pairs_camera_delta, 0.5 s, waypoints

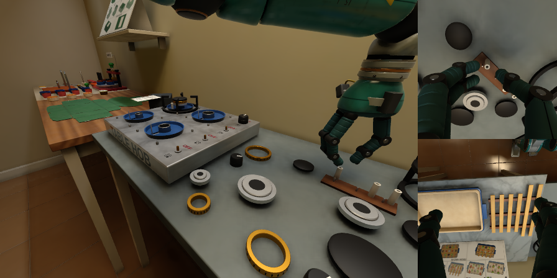R 399 107 -291, 0 90 44, -71 -31 63, 126, tips 0 -75 146, 12 74 147, -12 74 147. L 277 34 334, -1 90 44, 100 5 -8, 22, tips 0 20 146, 12 -18 147, -12 -19 147. Base. Head 45 26. Camera 242, 0 -90 -44

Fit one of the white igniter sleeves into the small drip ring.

R: position x=+0 y=+0 z=+0 | L: position x=+1 y=+20 z=+5 rotation rx=+0.0 ry=-0.1 rz=-0.1 thumb thumb_x=+0 thumb_y=+0 thumb_z=+0 index index_x=+0 index_y=+0 index_z=+0 middle middle_x=+0 middle_y=+0 middle_z=+0 | base forward=+0 left=+0 turn_left=+0.0 | head pan=-0.1 tilt=+0.0
